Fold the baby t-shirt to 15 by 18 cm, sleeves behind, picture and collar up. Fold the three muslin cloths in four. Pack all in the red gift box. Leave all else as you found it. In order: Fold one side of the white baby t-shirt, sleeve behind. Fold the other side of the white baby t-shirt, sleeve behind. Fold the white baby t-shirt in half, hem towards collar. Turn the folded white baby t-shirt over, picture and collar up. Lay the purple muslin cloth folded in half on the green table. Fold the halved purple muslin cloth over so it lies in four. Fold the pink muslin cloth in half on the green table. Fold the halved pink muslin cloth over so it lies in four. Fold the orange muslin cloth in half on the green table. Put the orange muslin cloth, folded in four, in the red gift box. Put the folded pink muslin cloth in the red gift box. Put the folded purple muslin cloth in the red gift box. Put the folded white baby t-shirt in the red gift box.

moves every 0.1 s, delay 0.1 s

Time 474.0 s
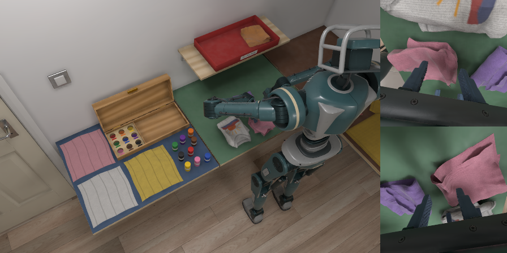C557 R612879527466593487536500407047e702803547 L597879513534593513464500593058e530790463

L500500500500501500500
hold
hold
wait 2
R500503501 L500501501
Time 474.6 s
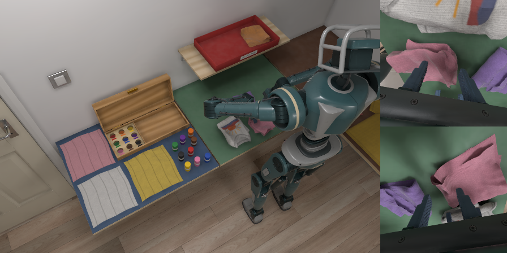C557 R612879527466593487536500407047e702803547 L597879513534593512465500594058e530791463

R500506501 L501504501
R500508500 L502507502
R500510501 L501509502
R500511501 L501510502
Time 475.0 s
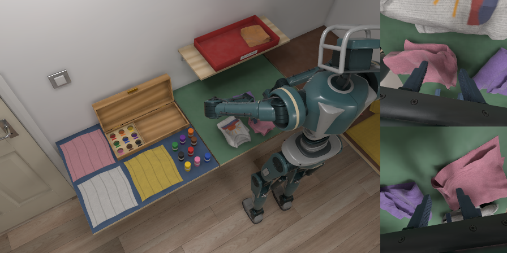C557 R612882528466593487536500407047e701804546 L598881514534593512465500594058e531792464

R500511501 L501510501
R500511500 L501510500
R500511500 L500510500
R500511500 L500510500
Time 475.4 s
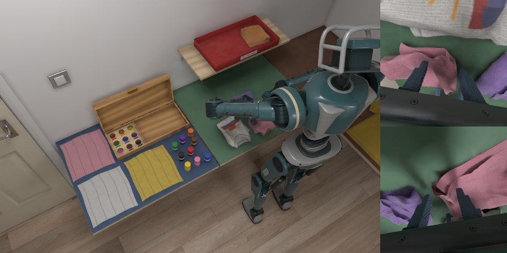C557 R612887528466593487536500407047e700806545 L598886514534593512465501594058e533794465

R500510500 L500510500
R500508500 L500508500
R500506500 L500505500
L500503500
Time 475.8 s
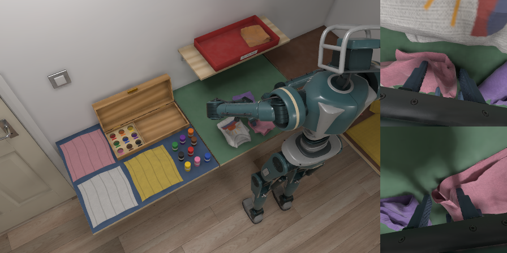C557 R612891528466593487536500407047e700808543 L598889514534593512465501594058e534796466

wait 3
R500502500
R500503500 L499501500
hold
hold
R501503498500500499489 L499501501500500500485
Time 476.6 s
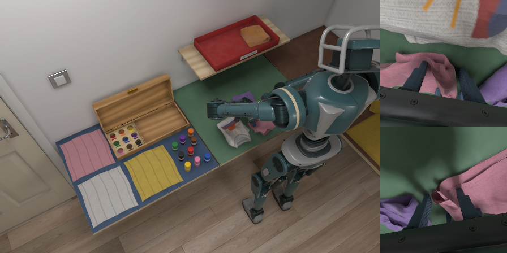C557 R612891528466593487536500407047e699808543 L598890514534593512465501594058e534797466

R502503496 L499501502
hold
R501502499501500500497
R501503499501500500490
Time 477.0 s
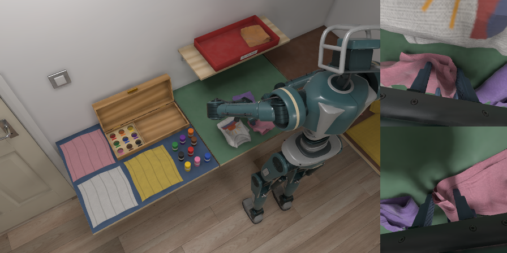C557 R612891527467593487536499407036e699808543 L598890515534593512464501593043e534797466

hold
R500503502500501500509
hold
hold
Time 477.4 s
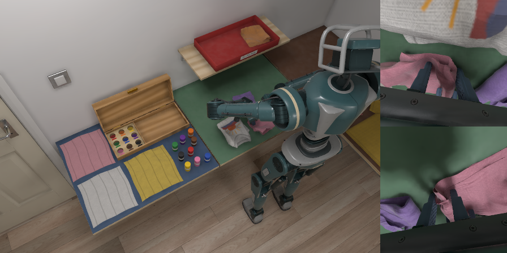C557 R612891526466593487536499407027e700809543 L598890515534593512465501593043e534797466

hold
R502503497501500500490 L499500502501500500490
R503503495 L499500503501500500490
L499501503500500500490
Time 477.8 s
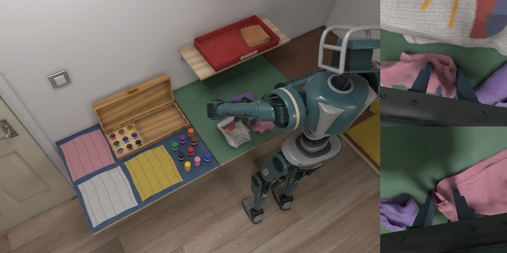C557 R612891527466593487535500406031e700809543 L598890515534593512465501593037e534796466

R501503499500500499497 L500501502500500500500
hold
hold
hold
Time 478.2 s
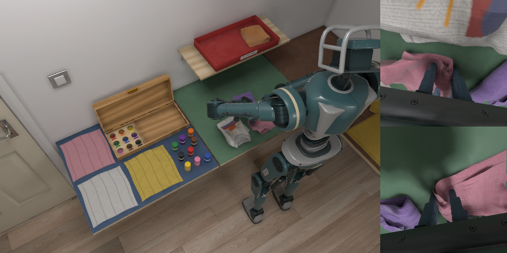C557 R613891526467593487535500406022e700809543 L598890516534593513465500593027e534796466

hold
L500501500500500500503
R501503500500500500490
R502503498 L500500500
R502503496 L500499500500500500497
R502503496
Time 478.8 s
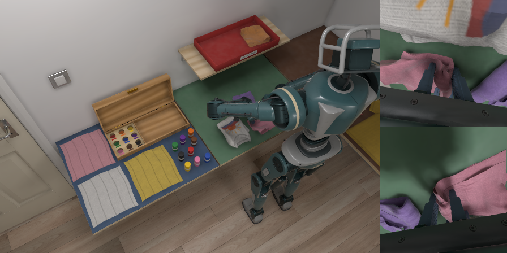C557 R613891525466593487535500406021e700809543 L598890516534593512465500593030e534796466

hold
hold
R501503501500500500497
hold
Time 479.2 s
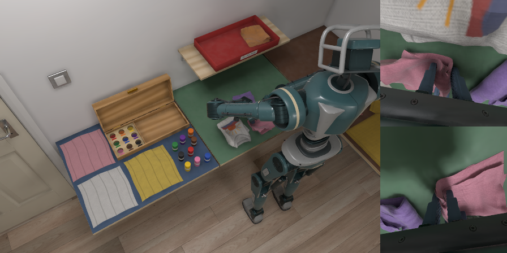C557 R613891524466593487536500407010e700809542 L598890516534593513464500593027e534796466

hold
L500500500500500500503
hold
L500500500500500500497
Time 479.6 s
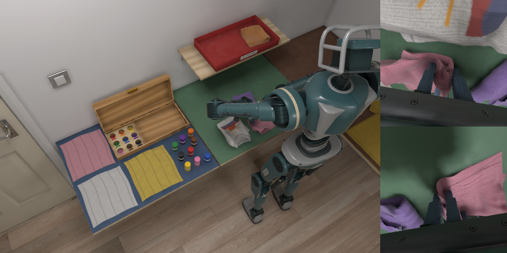C557 R613891524466593487536500407010e701809542 L598890516534593513464500593030e534796466

R500500500500500500504
hold
R500501500500500500497
hold
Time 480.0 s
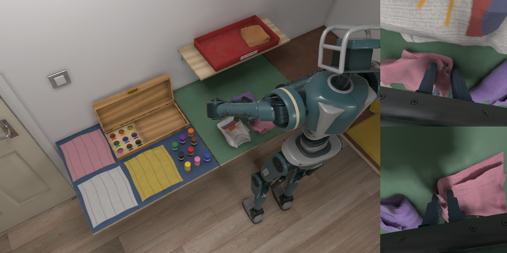C557 R613891524466593487536500407014e701809542 L598890516534593513464500593027e534796466

hold
hold
R501501500500500500495 L499500502500500500490
R501502499500500500495 L499500503
R502503498 L499500503
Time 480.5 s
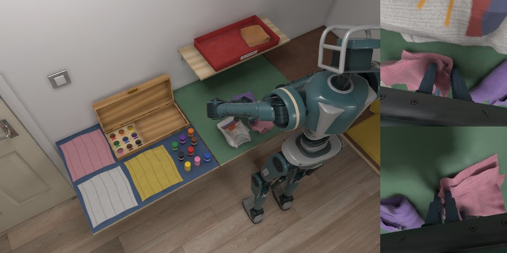C557 R613891524466593487536500407004e701809542 L598890516534593513464500593024e534796466

R502504497501501499500 L499501503
hold
R502504498500500499500
hold
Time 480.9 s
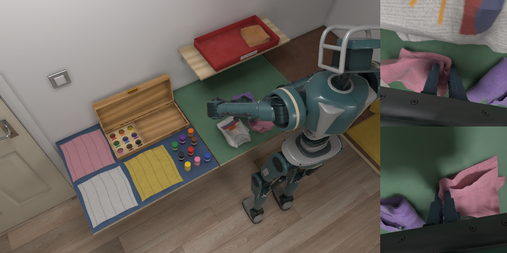C557 R613891524466593488535501406004e701809542 L597890517534593513464500593017e535796467

hold
L499500502
L498500504
L498500506
L498500506
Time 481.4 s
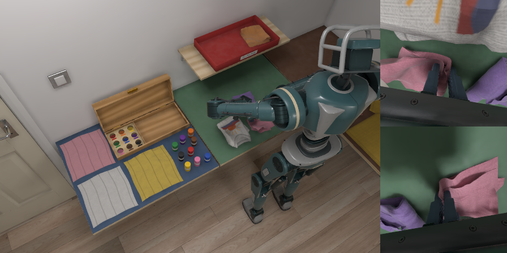C557 R613891524466593488535501406004e701809542 L597890518534593513464500593017e535796467

L498500505
L498501505
hold
L499500501
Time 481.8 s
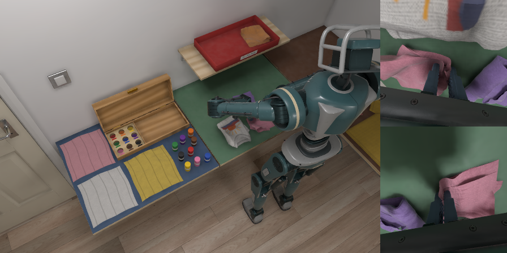C557 R613891524466593488535501406004e701809542 L596890520534593513465500593017e535796468

hold
hold
L499500502500500501518
L498499504
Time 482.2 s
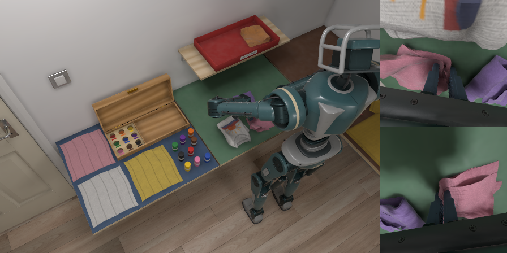C557 R613891524466593488535501406004e701809542 L596890520534593513465500593017e535796468

L498498505500500500500
L499496504
L499495503
L499494502
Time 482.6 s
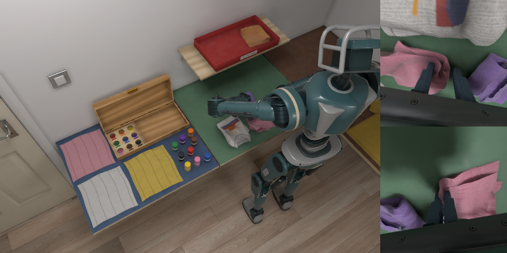C557 R613891524466593488535501406004e701809542 L595888522533593513465500594035e535796469

L499493501
L500492501
L500493500
L500494500
